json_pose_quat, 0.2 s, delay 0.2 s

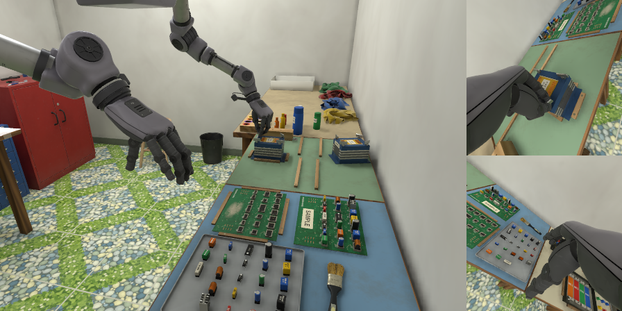R 220 -351 1069, 0 0 -100, 100 0 0, 96, tips 15 -12 123, 26 105 124, 5 106 125, -16 106 122, -40 102 103. L 267 440 876, 0 1 -100, -83 56 1, 0, tips 15 -40 124, 21 -53 126, 5 -52 124, -12 -41 57, -27 -39 53. Base. Camera 497 -810 1316, -25 88 -40, 96 27 -2
{"right": {"position": [0.220, -0.351, 1.069], "rotation": [0.001, 0.709, 0.706, -0.002], "gripper": 0.096, "thumb": [0.015, -0.012, 0.123], "index": [0.026, 0.105, 0.124], "middle": [0.005, 0.106, 0.125], "ring": [-0.016, 0.106, 0.122], "little": [-0.040, 0.102, 0.103]}, "left": {"position": [0.267, 0.440, 0.876], "rotation": [0.003, -0.469, 0.883, 0.005], "gripper": 0.000, "thumb": [0.015, -0.040, 0.124], "index": [0.021, -0.053, 0.126], "middle": [0.005, -0.052, 0.124], "ring": [-0.012, -0.041, 0.057], "little": [-0.027, -0.039, 0.053]}, "base": [0.000, 0.000, 0.000]}

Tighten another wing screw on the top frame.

{"right": {"position": [0.219, -0.351, 1.069]}, "left": {"position": [0.266, 0.440, 0.876], "rotation": [0.000, -0.091, 0.996, 0.000], "thumb": [0.018, -0.068, 0.110], "index": [0.019, -0.033, 0.117], "middle": [0.005, -0.040, 0.116], "ring": [-0.012, -0.042, 0.056], "little": [-0.027, -0.040, 0.051]}}
